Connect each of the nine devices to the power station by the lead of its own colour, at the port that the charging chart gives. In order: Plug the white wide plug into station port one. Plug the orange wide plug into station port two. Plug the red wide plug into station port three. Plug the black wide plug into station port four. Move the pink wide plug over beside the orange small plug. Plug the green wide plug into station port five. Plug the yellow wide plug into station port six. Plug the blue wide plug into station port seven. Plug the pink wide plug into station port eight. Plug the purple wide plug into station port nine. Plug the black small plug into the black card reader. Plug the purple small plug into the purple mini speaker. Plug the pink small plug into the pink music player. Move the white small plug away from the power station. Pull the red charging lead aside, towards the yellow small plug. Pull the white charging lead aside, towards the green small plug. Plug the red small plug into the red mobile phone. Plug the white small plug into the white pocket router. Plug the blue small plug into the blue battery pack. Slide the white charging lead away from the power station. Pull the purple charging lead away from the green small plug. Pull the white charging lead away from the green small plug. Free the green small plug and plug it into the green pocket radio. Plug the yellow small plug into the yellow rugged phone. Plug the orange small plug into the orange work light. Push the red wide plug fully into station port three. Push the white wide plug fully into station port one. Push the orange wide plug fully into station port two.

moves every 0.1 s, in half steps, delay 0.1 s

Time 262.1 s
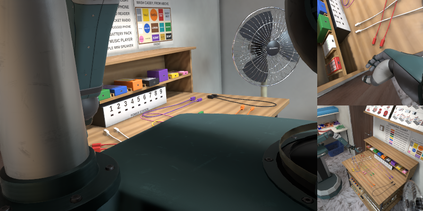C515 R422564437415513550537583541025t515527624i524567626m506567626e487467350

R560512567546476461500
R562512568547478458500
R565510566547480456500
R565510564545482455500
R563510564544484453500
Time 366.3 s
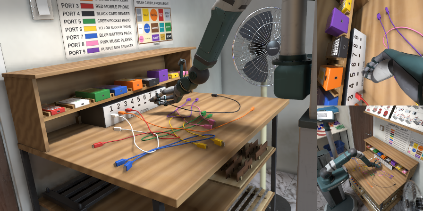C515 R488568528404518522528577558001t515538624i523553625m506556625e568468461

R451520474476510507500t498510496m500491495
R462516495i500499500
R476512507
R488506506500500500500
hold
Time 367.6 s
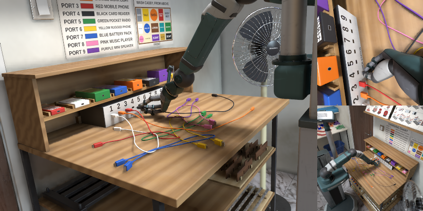C515 R476572525405515527525587543001t515538624i524553625m507556625e564476460

hold
hold
hold
hold
R500502502
R498502501500500500500
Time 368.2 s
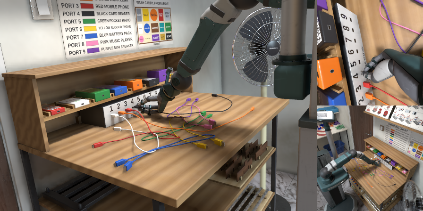C515 R474572527405511528523588542001t515538624i524553625m507556625e563477460

R496504501
R493502503
R495500503
R495500503
Rt499511496m499490495
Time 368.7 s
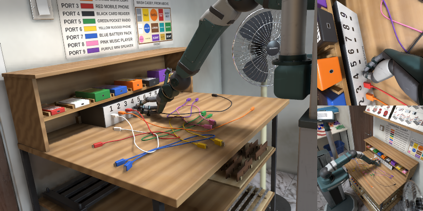C515 R473573527405511528523588542001t515538624i523553625m507556625e563479460

R497498503t499513495
R497498503t499515494i500498499m499489494
Rt499516494m498488494
hold
Rt500517494i499498499
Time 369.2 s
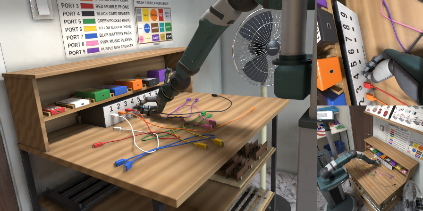C515 R473573527405512528523588542001t515538623i524552624m506556625e563479460

R497502503495504503500t501520492i499496499m500485493
R496504501492508506500i499495498m500485492
R493502503500500500500
R492500508510490492500m500484491
R490500508
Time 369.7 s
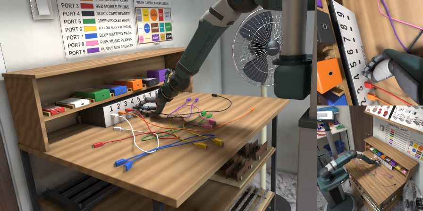C515 R472573528405511529523588541000t514541623i524550624m500555625e563480460

R486502507500500500500
R484500507
R482498508498502501500t503519492i498493497m505489495
R483498510
R485498511
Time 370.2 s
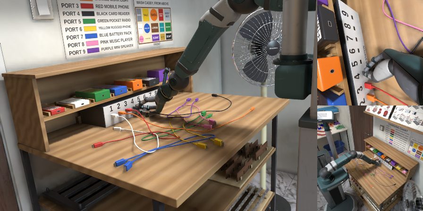C515 R472573528405513528524588542000t515541623i524550624m503556625e563480460

hold
R493498503
Rt501518492m498485492
hold
hold
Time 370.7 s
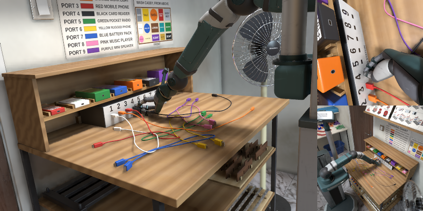C515 R471573529405512528524588542000t516541623i524549623m506557626e563481461

hold
R499500498
R505500495t502516493i498495497m501486493
R505502495t502515494i498496498m501487494
Rt501514494
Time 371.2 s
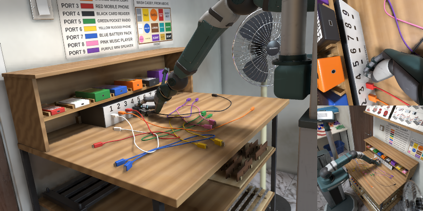C515 R471573529405512528524588542000t516541623i523549623m505557626e563480461

hold
Rt501513495
R500500498i499496498
R496500501
R493500504t501510496i499497499m500490495
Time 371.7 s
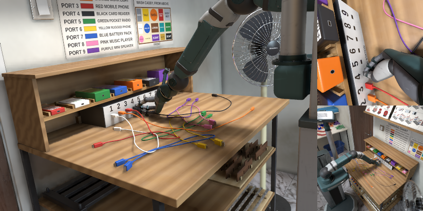C515 R471573529405512528524588542000t516541623i523550623m506557626e563481461

R495498503t500503499i500499500m500497499
R498498500t500499500i500502500m500502500
Rt500497500i500504500m499504500
Rt500495500i501507500m500506499
Rt499490501i501512501m500507499
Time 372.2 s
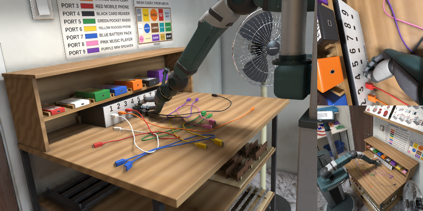C515 R471573529405512528524588542003t516539623i523552623m506560626e563481460

Rt499492501i500512502m501507499
Ri500507501
Ri500503501
R509504496m500505500
R518502494
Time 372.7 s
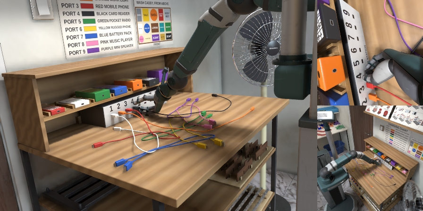C515 R471572529405512528524588542019t515530624i524564625m507564625e563480460

R531498489500502502500
R540494487m500504501
R546482488500504500500
R547470491500504500500m500500501
R540468495m500497500
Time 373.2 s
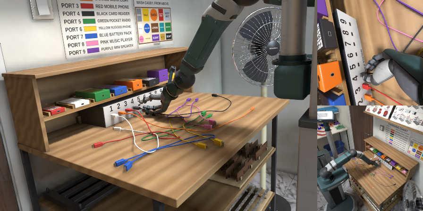C515 R480570527405512530524588542022t515530624i524565625m507568625e566470460

R530478497500502500500m500496500
R515488499
hold
hold
hold
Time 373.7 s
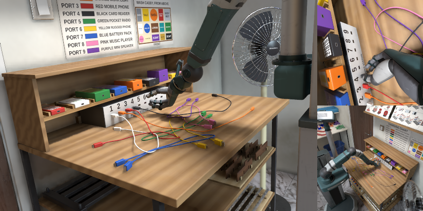C515 R485566526406512531525588541020t515530624i524565625m507565625e568466460

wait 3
R494506499499498498500
R486512497497496495500
R477520495498494491500
R472526496496494489500
R469524499496494491500
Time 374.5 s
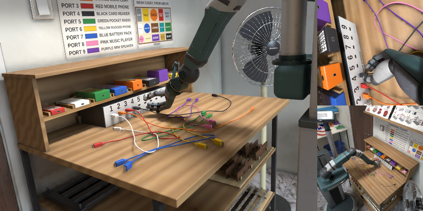C515 R481570525406518528528587541020t515530624i524565625m507564625e566470460

R470518503497496493500
R472510506
R473504508500498500500
R478502507
R484500507
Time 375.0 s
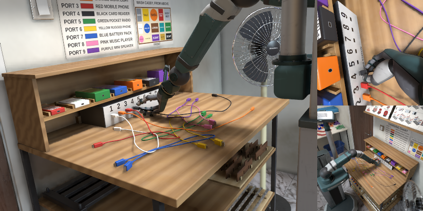C515 R474573527405521525530587540020t515530624i524565625m507564625e563476460

R491502502
hold
hold
Rt500503500m500495500
hold
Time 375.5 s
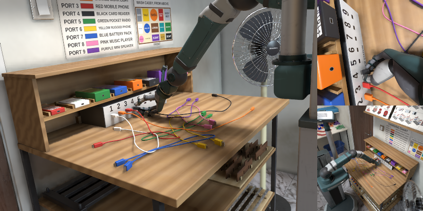C515 R472573527405521525530587540019t515530624i524565625m507564625e563478460

Rm500495500
Rt500503501m500494500
Rm500495500
Rt500504500m500494500
Rt500506500
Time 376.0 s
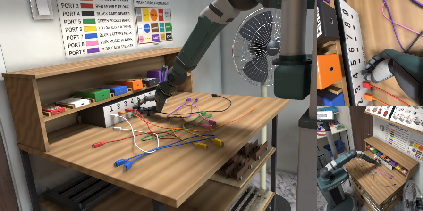C515 R472573527405521525530587540011t516534625i524565625m507556626e563478460

Rt500502499m500499499
Rt500508497i499496499m499496497
Rt501514494i499493498m499492495
Rt501518493i499491497m499490495
Ri499494498m499490495
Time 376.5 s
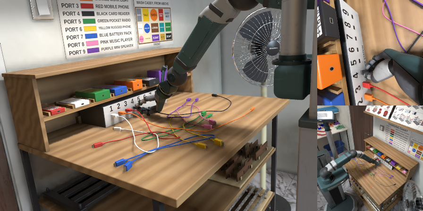C515 R472573527405520525530587540005t516538623i523560624m506556625e563478460

Rt500509497i499498499m499492496
Ri499499500
Ri500499500
Rt500512496i500497499m500491496
R498500500495504503500t500513496i500496499m500490496
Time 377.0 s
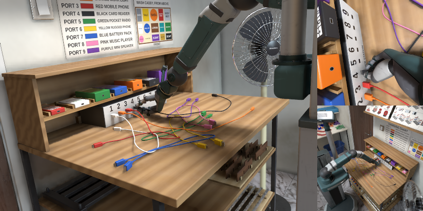C515 R472573527405520525529587540005t516538623i523560624m506556625e563478460

R494502499493506504500t499514495m500490495
R491500502500498498500t500515495i499496499m499489495
R490498508510488492500t500517493i499495498m499488494
R488498509507492496500t500520492i499494498m499487493
R484500508500500502500t501520491m499486493
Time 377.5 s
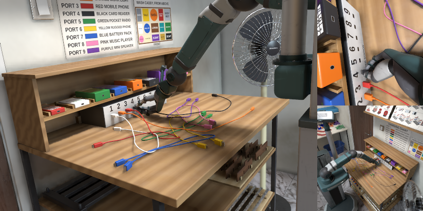C515 R472573527405522523530585542004t516538624i523559624m507555625e563478460

R482498508
R482496508
R486498509
R490496508500500502500
hold
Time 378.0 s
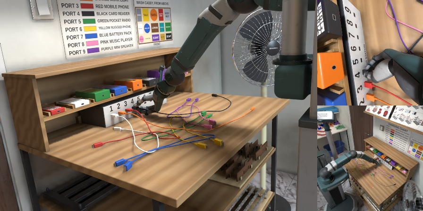C515 R470573528405521525530586540003t516539623i524559624m508555625e563480460

R488498506
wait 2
R498498500t500518493i499496499m498488494
R505498495t500517494m498489494
R505500495500500500500t499516494i499496499
Rt499512496i499498499
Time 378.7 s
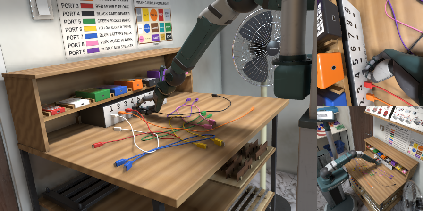C515 R471573528405521525530586541004t517539623i524559624m507556626e563479460

Rt499513495i499496499m499488494
Rt499514495
R503500497
R498500500
R493500503t499511496i499497499m498491495
R496500501t500504499i500499500m499497499
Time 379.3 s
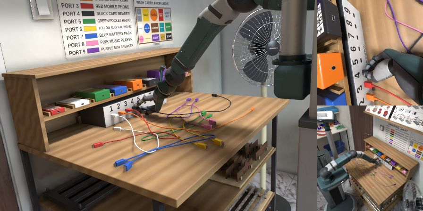C515 R471573528405521525530586540004t517538624i524559624m507556625e563479460

R498500500t500499500i500501500m500501500
Rt500497500i500504500m501503500
R498500500t500495500i500506500m501505500
Rt499493500i500508501m500509499
Rt499494500i500508501
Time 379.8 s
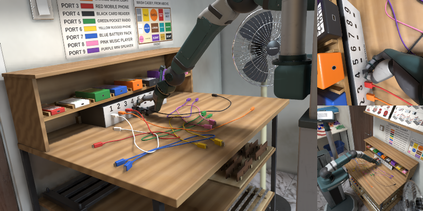C515 R470573528405521525530586540015t516533624i524565624m508561626e563479460

R502500499i500501501m499504500
Ri500497500m499500500
R509500496i500495500
R518498494i500497500
R529492490500502500500
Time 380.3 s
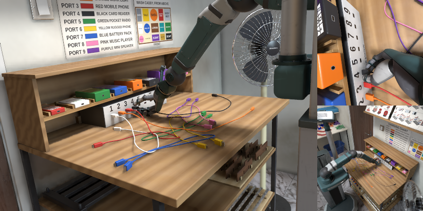C515 R472573527405521525530586540020t516530624i524564625m507564625e563478460

R538486488
R544478490500504500500
R547470492
R538470495500504500500
R528476496
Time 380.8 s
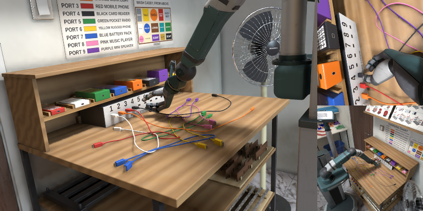C515 R483567525406521527531586540020t516530624i524564625m506564625e567466459

R515488499
hold
R500500500
hold
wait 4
R500484500t500497500i500503500m500503500
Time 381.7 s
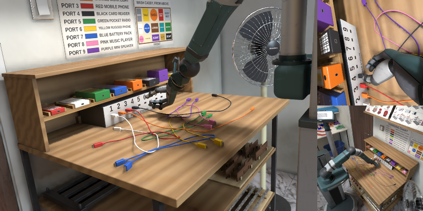C515 R485566525406521528531586539020t516530624i524564625m506564625e568464459

R500470500
R502462500
R500466500
R500480500
hold
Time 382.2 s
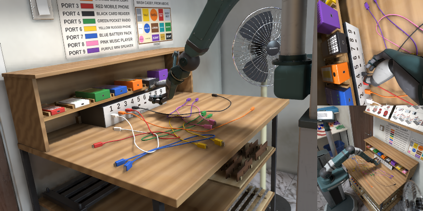C515 R485559525406521528531586539025t515527624i524567625m506567625e570459458

R500498498
hold
B501500500
B510500500
B525500500
B538500500
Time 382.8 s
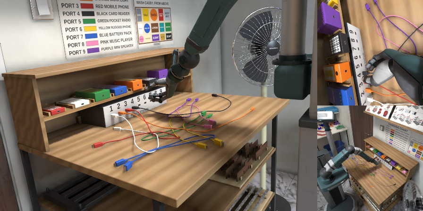C515 R486558526406521528531586540025t515527624i524567625m506567625e573459461

B542500500
R500500500 B536500500
B522500500
hold
hold
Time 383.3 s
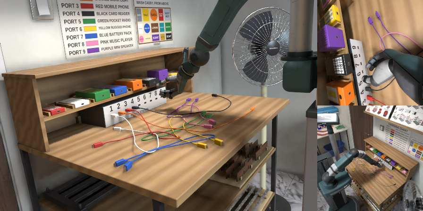C515 R497558540406521528531587539026t515527624i524567625m506567625e582459473

hold
hold
hold
hold
hold
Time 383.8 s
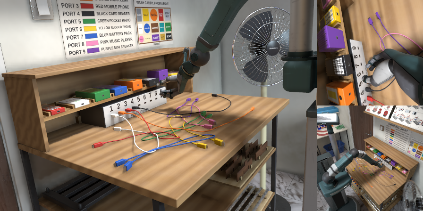C515 R496558540406521528531586539026t515527624i524567625m506567625e582459473

hold
R508500492508492494500
R517500481515482487500
R525498471523470479500
R531498464529460472500
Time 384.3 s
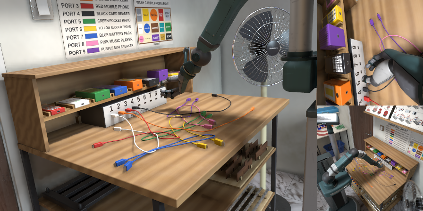C515 R499559537406525521533581548026t515527624i524567625m506567625e583456472

R534500459534456469500
R535500457534454469500
R533500456534454469500
R532500458534454467500
R530498458534454469500
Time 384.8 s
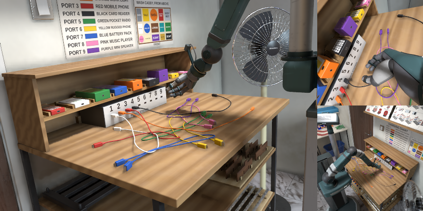C515 R508559526413549496525552581026t515527624i524567625m506567625e587448469

R531498456532454468500
R529500455532452468500
R529498455532452468500
R529500455532452470500
R529500455532452470500
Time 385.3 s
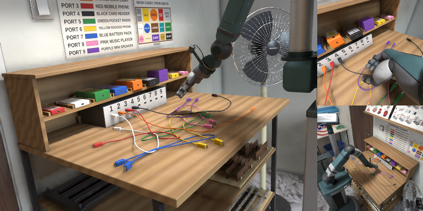C515 R517560514436574482497522598026t515527624i524567625m506567625e591442465

R529500455532450470500
R529500455532450470500
R529500455531450472500
R529500455531450472500
R529502453531450474500
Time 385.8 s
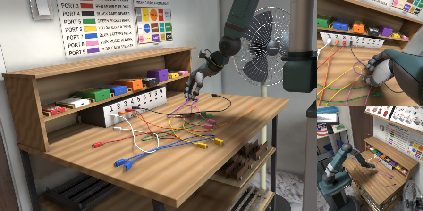C515 R526561503466593484457499590026t515527624i524567625m506567625e594436460

R529502453531450474500
R529504453531450474500
R529502455531448474500
R531504454529448474500
R531504456528450476500
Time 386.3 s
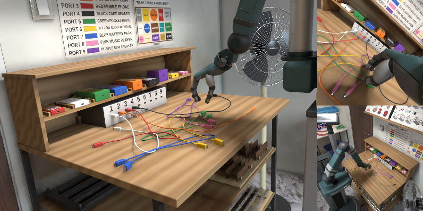C515 R536562493492600503420492560026t515527624i524567625m506567625e596432455

R525504465523460481500
R516502475517470488500
R509500486508484492500
hold
R500500498500500500500
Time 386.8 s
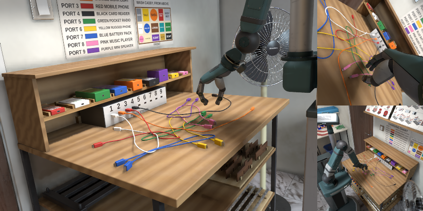C515 R541563487502598518406496535026t515527624i524567625m506567625e597430452

hold
hold
hold
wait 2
R501502496508492502500
R500504490519482505500
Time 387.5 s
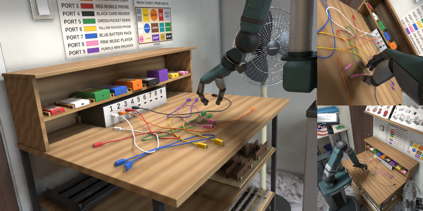C515 R541563486501598520406495533026t515527624i524567625m506567625e596430452

R502508484534470506500
R503512480543462508500
R503514480549460509500
R503516480552462508500
R502520482552466508500
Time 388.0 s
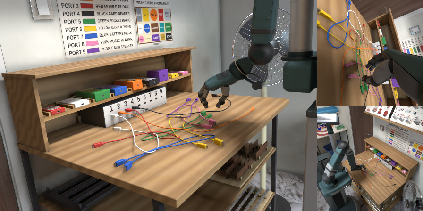C515 R541565483484583553402483497026t515527624i524567625m506567625e588437454

R504524484548472507500
R503538497534482506500
R502552509520494503500
R500556516510500502500
R500550516504502501500
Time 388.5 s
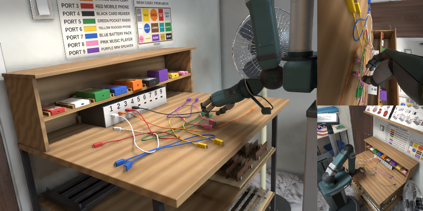C515 R541575484473566570404482479026t515527624i524567625m506567625e576454459

R501536513500502500500
R501522506t500504500i500495500m500495500
R501510502
R500502500500500500500i500495500
Rt500503500i500495500m500495500
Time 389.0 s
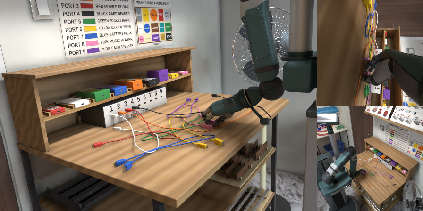C515 R541580486474566571404482480018t516530624i524563626m506563625e574460462

Rt500503500i500495500m500495500
Ri500494500m500495500
Rt500503500m500496500
Rt499503500
R502502500t499501500m500499500
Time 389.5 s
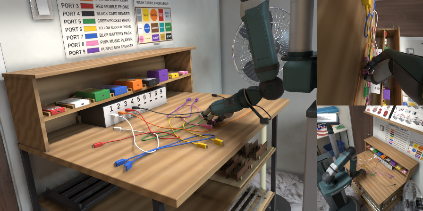C515 R541580485473566571404482480009t516533624i524557626m507557626e574460462

Rt500502499i499497499m500498499
Rt501506498i499495498m500496498
Rt501508498i499494498m499495498
hold
hold
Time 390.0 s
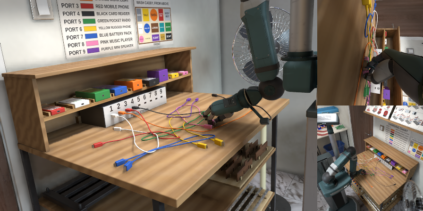C515 R541580486473566571404482480006t515535624i523555625m506556625e574460462

R503482505500502500500t501507498m500495498
R508462510
R516444518500506500500t500506498m500497499
R528442531500510500500t500504499i500497499m500498499
R542460549500516500500
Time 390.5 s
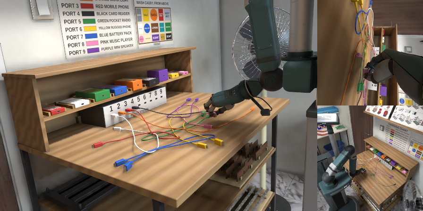C515 R543572488476566571403482483005t516535624i524555625m506555625e578453461

R553482564500522500500t500505499
R559494573500524500500t500506498i499496499m500497499
R563500574500524500500t500505499i499497499
R561512572500524500500
R556526569500522500500t501506498
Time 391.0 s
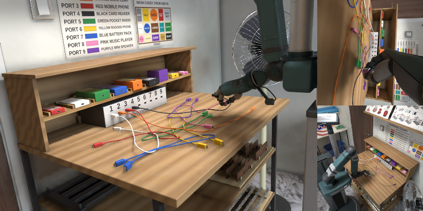C515 R559569506491566574402482504005t515535624i524555625m506555625e590448472

R549542563500520500500t501507498i499496499
R543550553500516498500t501508498m500496498
R530546538502512499500i499495499
R517534523m500495498
R508518508t501507498m500496498
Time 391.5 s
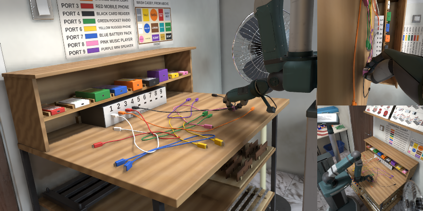C515 R568579518500566575403482516004t515535624i524555626m507555625e592457482

R503506503500502500500t500505499i499496499m500497499
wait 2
Rt500505499i499497499m500498500
Rt500502500i500499500m500499500
Rt500499500i500501500m500501500
Rt500497500i500503500m500503500
